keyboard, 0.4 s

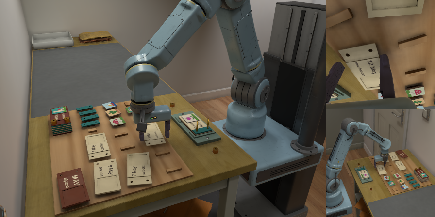R -60 436 680, -1 100 0, -97 -1 -26, 65. Camera 1247, 0 45 89, 100 1 0

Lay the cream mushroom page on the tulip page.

> f3 x10
